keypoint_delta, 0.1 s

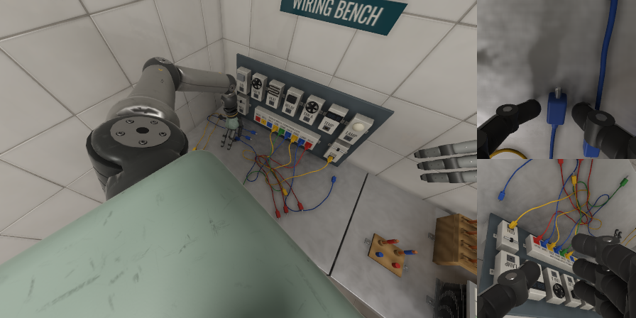R 391 271 161, -25 89 37, -96 -18 -20, 27, tips 0 -23 145, 23 21 146, 0 21 146, -23 21 146. L -10 701 600, 15 98 -14, 59 2 81, 26, tips 0 22 144, 23 -102 129, 0 -21 146, -23 -103 129. Base. Camera 1570, 0 84 54, 100 0 0

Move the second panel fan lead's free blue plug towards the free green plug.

R500500500496500500505501501t500500500i500500500m500500500r500500500 L499503500496500492505500505t500496500i500500500m500503500r500500500 B500500500
